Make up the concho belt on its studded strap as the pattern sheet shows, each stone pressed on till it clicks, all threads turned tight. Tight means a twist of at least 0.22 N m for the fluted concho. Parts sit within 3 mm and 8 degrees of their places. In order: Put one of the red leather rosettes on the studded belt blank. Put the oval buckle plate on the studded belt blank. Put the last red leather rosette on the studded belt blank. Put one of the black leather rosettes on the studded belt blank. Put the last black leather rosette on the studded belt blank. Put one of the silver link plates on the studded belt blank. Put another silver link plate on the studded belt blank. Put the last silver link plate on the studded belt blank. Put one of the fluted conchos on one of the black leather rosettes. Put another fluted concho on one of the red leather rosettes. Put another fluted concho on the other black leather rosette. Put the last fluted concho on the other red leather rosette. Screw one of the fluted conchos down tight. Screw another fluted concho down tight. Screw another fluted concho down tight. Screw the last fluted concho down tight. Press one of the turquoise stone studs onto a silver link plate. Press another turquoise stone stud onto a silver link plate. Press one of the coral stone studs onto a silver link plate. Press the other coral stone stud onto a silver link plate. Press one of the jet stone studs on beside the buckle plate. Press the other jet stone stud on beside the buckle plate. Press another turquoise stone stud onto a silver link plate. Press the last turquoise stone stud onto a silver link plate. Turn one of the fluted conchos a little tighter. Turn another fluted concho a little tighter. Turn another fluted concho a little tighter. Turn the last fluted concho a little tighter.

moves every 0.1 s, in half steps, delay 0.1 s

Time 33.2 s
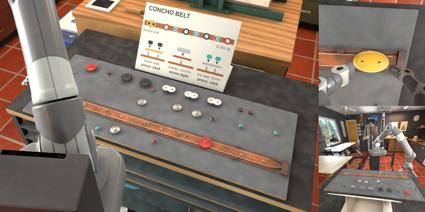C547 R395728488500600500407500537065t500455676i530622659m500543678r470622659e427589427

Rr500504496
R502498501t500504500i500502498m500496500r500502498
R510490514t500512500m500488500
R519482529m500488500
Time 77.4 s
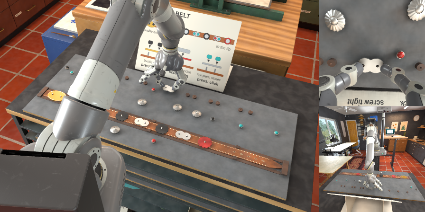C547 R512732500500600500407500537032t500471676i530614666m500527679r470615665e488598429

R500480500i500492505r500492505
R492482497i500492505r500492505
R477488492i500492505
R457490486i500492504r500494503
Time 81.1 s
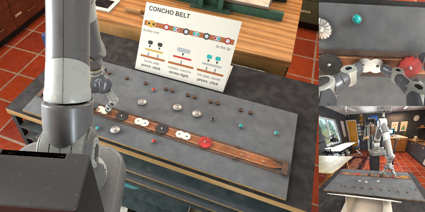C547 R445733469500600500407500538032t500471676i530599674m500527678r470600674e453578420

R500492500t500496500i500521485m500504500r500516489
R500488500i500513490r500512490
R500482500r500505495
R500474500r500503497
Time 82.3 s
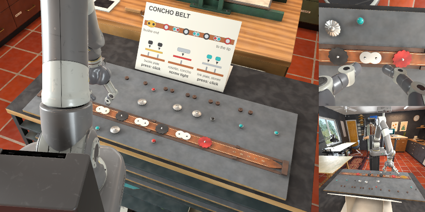C547 R445722468500600500407500538040t500467676i530625657m500531678r470623658e454572412

Rt500472506m500528505r500502498
Rt500453503m500546502
Rt500450497m500547497
Rt500465495m500533495
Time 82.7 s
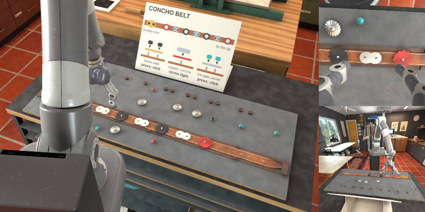C547 R445722468500600500407500538108t500435682i530625657m500567683r470623659e454572412

Rr500503497
Rt500491497
Rt500496498
Rt500502499m500496500r500502498
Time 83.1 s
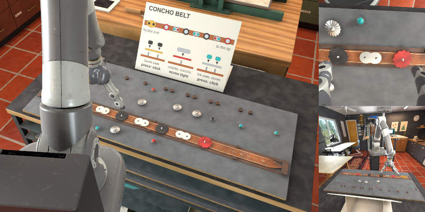C547 R445722468500600500407500538152t500409677i530625657m500590678r470623659e454572412

R503500502t500511500m500488500e493498500
R506500502500502500500t500511500
R508502503500506500500t500510499m500490499
R512502503500508500500t500508499m500490499
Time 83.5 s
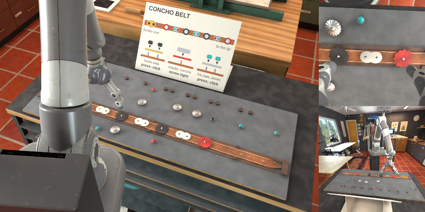C547 R446722469500600500408500539136t500419677i530625657m500579679r470622660e453572412

R517502504500508500500t500507499m500489499
R518504505500508500500t500506500m500488500
R518504505500508500500t500507500m500487500
R518502505500508500500t500507500m500487501
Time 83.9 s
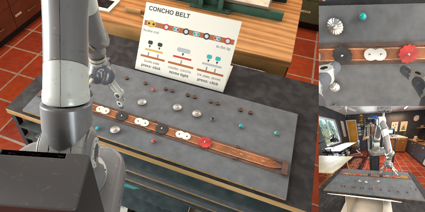C547 R450723470500600500410500544114t500427676i530625657m500565678r470622660e454573413

R518500505500510500500t500508499m500488500
R520500506500510500500t500509500m500488500
R520500506500508500500t500509500m500488495
R520500506500508500500t500509500m500488489
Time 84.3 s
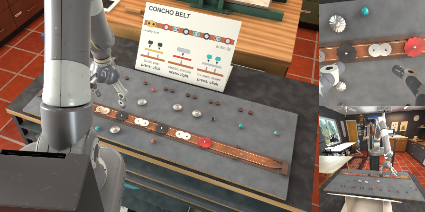C547 R454723471500600500414500551090t500436676i530625657m500549678r470622660e456573414

R520500506501508498500t500510500m500487483
R518500505501508498500t500510500m500489487
R517500507500508500500t500510499m500497493
R520498506500508500500t500511492m500497498
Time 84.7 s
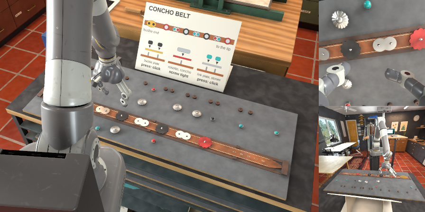C547 R458723472500600500417500556062t500447676i530625657m500532661r470622660e457574414

R520500506500508500500t500512487
R518500505500510500500t500512484
R518500505500510500500t500510491
R520500506500508500500t500501502i500498502m500496499r500501499
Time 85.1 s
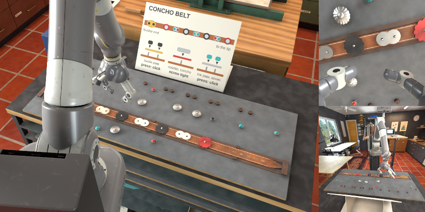C547 R462723474500600500421500562045t500463662i530625657m500531660r470622660e458574415

R520500506500508500500t500495504i500500499m500499500r500503497
R518500505500508500500t500500497i500500499m500501500
R518500505500508500500t500503495
R520500506500508500500t500505495
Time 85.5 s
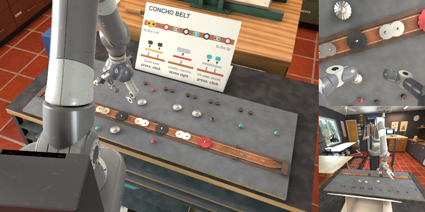C547 R466723475500600500425500566043t500463661i530621661m500530660r470621660e460575415

R520500506500508500500t500499500m500499500
R518500505500508500500t500501500i500503497m500495499r500502498
R518498505500510500500t500502499i500505496m500500501r500505496
R520498506500510500500t500503499m500501500
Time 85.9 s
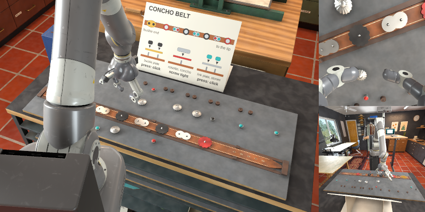C547 R471723476500600500430500571040t500465659i530619662m500528659r470620661e462576416

R520500506500508500500
R517500507500508500500t500501500i500504496m500501500
R517500507500508500500
R518500505500508500500
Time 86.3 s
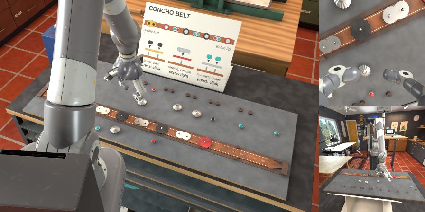C547 R475723478500600500435500576039t500467658i530622659m500530660r470623658e463577417

R520500506500508500500i500504496
R520500506501508498500
R520500506501508498500
R518502505502508501500
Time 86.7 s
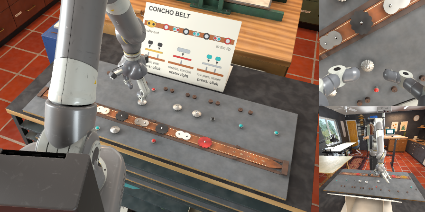C547 R479723479500600500440500580039t500467658i530621660m500530660r470623658e464577418

R518508505502510501500
R518514505500510500500
R516518506500508500500
R514520504500506500500
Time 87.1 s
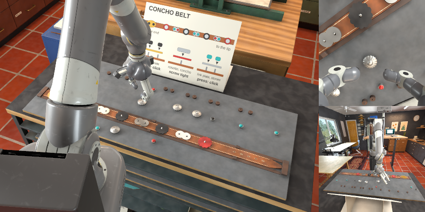C547 R483725480500600500445500584039t500467658i530621660m500530660r470623658e466579419

R511522502500506500500
R506524502
R502516501
hold
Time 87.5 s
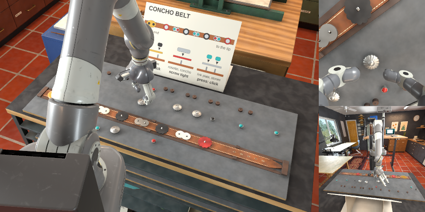C547 R485730481500600500448500586039t500467658i530621660m500530660r470623658e468582423

hold
R500514500
R500530500
R500534500
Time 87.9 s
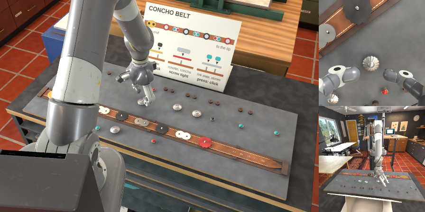C547 R485732481500600500448500586039t500467658i530621660m500530660r470623658e468583424

R500528500
R500522500
R500514500
hold
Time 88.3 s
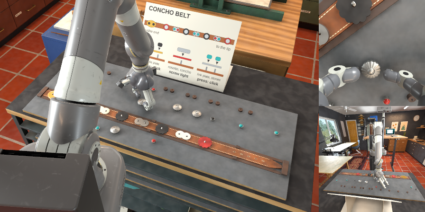C547 R485738481500600500448500586039t500467658i530621660m500530660r470623658e469587427

R498502499
hold
R500500500
Rt500505500i500503497m500496500r500501499
Rm500495500
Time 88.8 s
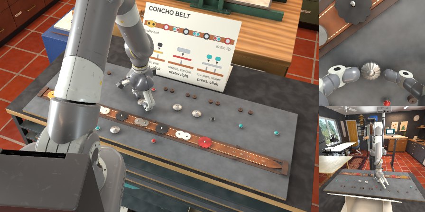C547 R485739481500600500448500586039t500467658i530621660m500530660r470623658e469588427

Rt500505500m500495500
Rt500504500m500495500r500502498
Rm500495500
Rt500499500m500495500
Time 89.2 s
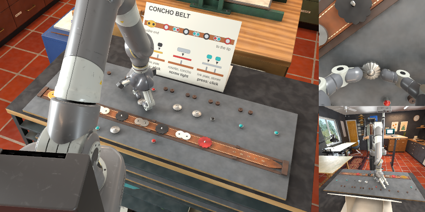C547 R485739481500600500448500586029t500472658i530620661m500524660r470622659e469588427

Rt500497499m500495500
Rt500500499m500498499r500502498
Rt500503498i500501499m500497498r500499500
Ri500498502r500497503
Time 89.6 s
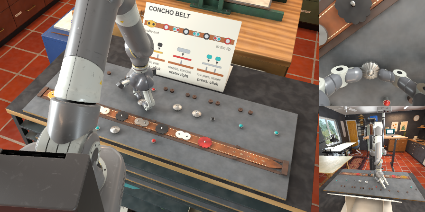C547 R485739481500600500448500586025t500471658i530620661m500520660r470622660e469588427

Rt500506499i500495504m500495498r500495504
R500496500i500494504m500493498r500495504
R500492500i500493505m500493497r500494505
R500486500t500505498i500492505r500493505
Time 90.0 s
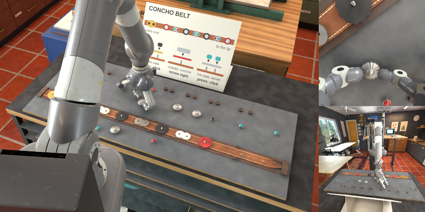C547 R485738481500600500448500586025t500473658i530615665m500521660r470616665e469588427

R500480500i500492505
R500474500i500492505r500496503
R498470499500502500500i500492504r500496502
R491470489500504500500
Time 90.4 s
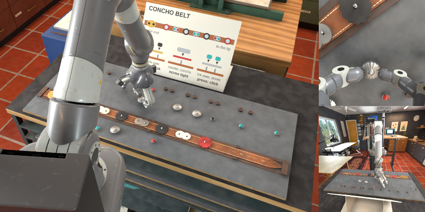C547 R485734481500600500448499586025t500473658i530605671m500521660r470609670e469585425

R481470475500506500500i500495502
R467470459498508499500i500494502r500495502
R458472448498512499500i500495502r500494503
R454490443500514500500r500493503
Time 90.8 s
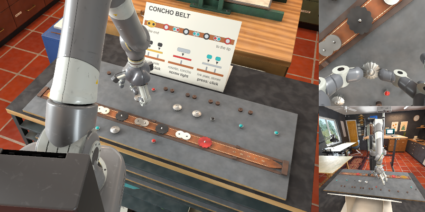C547 R481728476500600501452500588025t500473658i530598675m500521660r470604672e465579419

R453510445499512502500r500494503
R462518456499510502500
R476516472
R488508485498502499500
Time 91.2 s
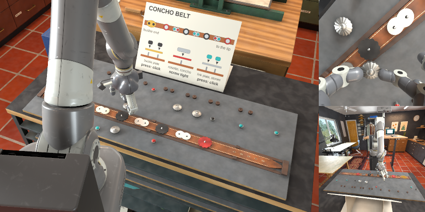C547 R471728464500600501461499592025t500473659i530594676m500521660r470597675e460574414

R496502495
R500498500499500502500
hold
hold
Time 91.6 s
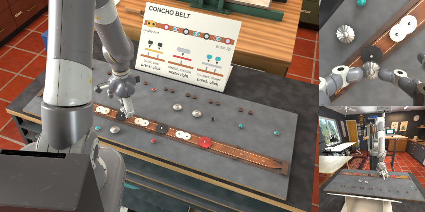C547 R469729462500600500462500592025t500473658i530594676m500521660r470596676e459574414

R489508498
R480514494
R481518492501500498500
R486518493
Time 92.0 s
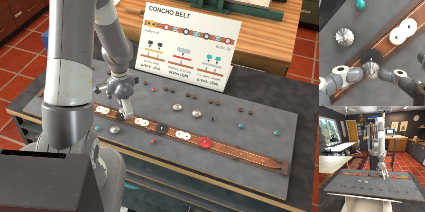C547 R468731462500600500462500592025t500473659i530594676m500521660r470596676e458575415

R493516496
R498512499
R500512500
R500512500
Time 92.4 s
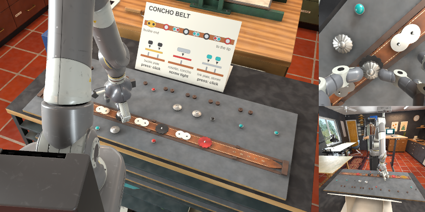C547 R466734461500600500462500592025t500473658i530594676m500521660r470596676e457576418

R500508500
hold
hold
R500502500500516500500
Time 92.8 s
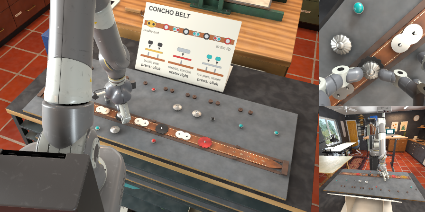C547 R466736461500600500462500592025t500473658i530594676m500521660r470596676e457577419

R500502500500532500500
R500502500500552500500
R502502501500566500500
R502502501502558501500
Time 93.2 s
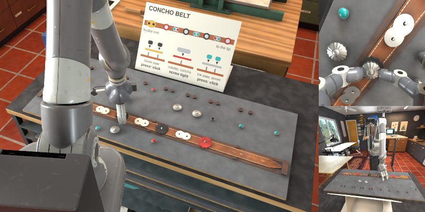C547 R466736461500600500491500600025t500473658i530594676m500521660r470596676e455578419

R500502500502542501500
R500502500500522500500
hold
hold
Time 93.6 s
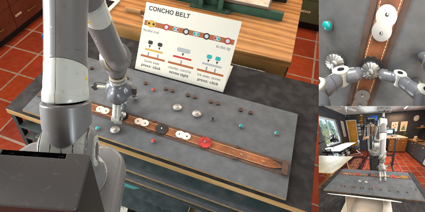C547 R466736461500600500516500599025t500473658i530594676m500521660r470596676e452578419

R500500500
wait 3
Rm500494498r500499500
Rt500502499m500497499
Rt500499500m500501500r500501500
Rt500498500m500502500r500501500
Rt500496500m500504500
Rt500493500i500507497m500508500r500506497
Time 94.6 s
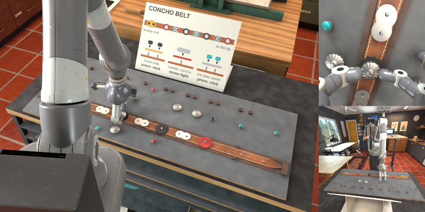C547 R466736461500600500516500599027t500472658i530594676m500522660r470596676e452578419

Rt500496500i500518490m500508500r500517490
Ri500520489r500517490
Ri500519487r500516489
Ri500513490r500513490
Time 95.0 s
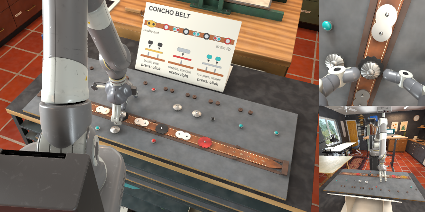C547 R466736461500600500516500599040t500467658i530613666m500530660r470612667e452578419

Ri500509493r500510492
R500496500i500505496r500507495
R500488500
R500478500
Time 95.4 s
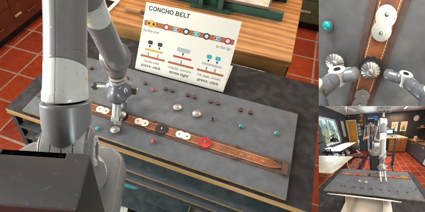C547 R466735461500600500516500599040t500467658i530624658m500531660r470624658e452578419

R500470500500502500500i500503497
R511464502500512500500
R526460505500526500500
R542464509500546500500
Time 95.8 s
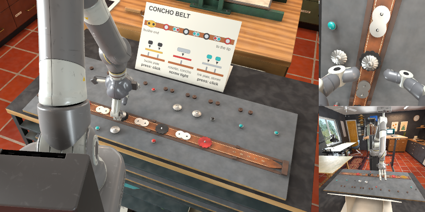C547 R468728461500600501523499597040t500467658i530622660m500531660r470624657e451574415

R560472514499566502500
R580484517499576502500
R595494520500582500500
R601500521500584500500
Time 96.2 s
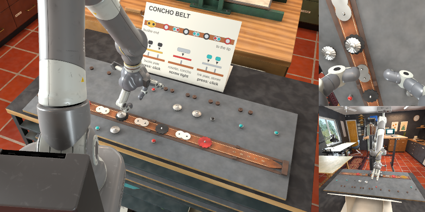C547 R482723464500600500568500574040t500467658i530622659m500531660r470624657e452573413

R603500523500582500500
R605500522500582500500
R604500521500582500500
R590508519501580498500
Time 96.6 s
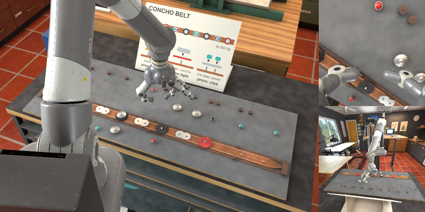C547 R505723469499600500598501517040t500467658i530622659m500531660r470624657e457580422

R574518515501574498500
R554530512501560498500
R538536508501542498500
R521528504501522498500
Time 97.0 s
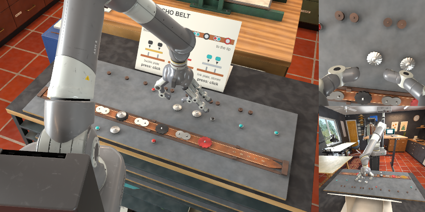C547 R520728473499600500594501466040t500467658i530622659m500531660r470624657e461590431

hold
hold
hold
R497514501
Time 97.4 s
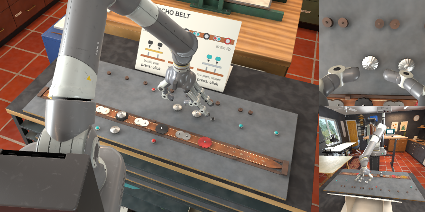C547 R522730473500600500592500461040t500467658i530622659m500531660r470624657e462593433

R496530499
R498534499
R498528499
R498522499
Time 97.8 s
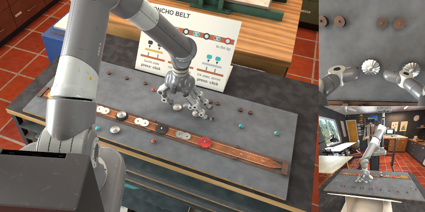C547 R521736473500600500592500461040t500467658i530622659m500531660r470624657e463596435

R500516500
hold
hold
hold
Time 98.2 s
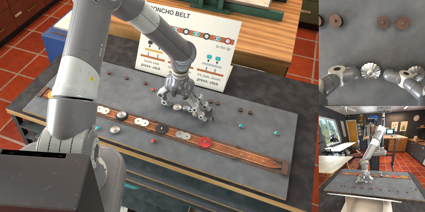C547 R521739473500600501592500461040t500467658i530622659m500531660r470624657e464598436

hold
Rt500505500i500503498m500496500
Rt500506500m500495500
Rm500495500
Rt500504500m500495500
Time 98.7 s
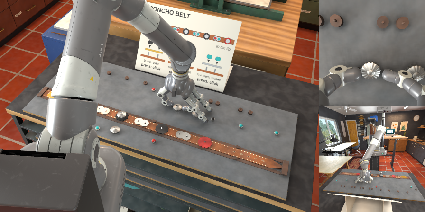C547 R521739473500600501592500461034t500470658i530623658m500528660r470624657e464598436

Rm500495500
Rt500503500m500495500
Rt500498499m500499499
Rt500500498i500498502m500496498r500498501
Rt500502498i500493506m500494497r500494505
